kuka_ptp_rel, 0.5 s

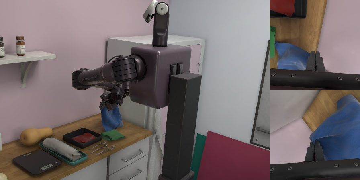R joints 12 43 -30 102 -13 -55 2, 598 -272 1047, 71 -12 -69, -54 53 -65, 2. L joints 71 2 -102 81 -42 -61 58, 553 -123 1061, 75 -11 -65, 66 7 75, 2. Torso joints 940. Base. Camera -739 1156 1708, 60 -75 -27, -77 -64 6

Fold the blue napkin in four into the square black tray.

R: PTP_REL {A1 -1.77, A2 -3.61, A3 3.49, A4 -3.23, A5 -0.60, A6 3.65, A7 4.69}
R: GRIP(3.0)
L: PTP_REL {A1 -0.12, A2 -1.56, A3 0.66, A4 -1.27, A5 -1.71, A6 -1.42, A7 -0.77}
L: GRIP(2.6)
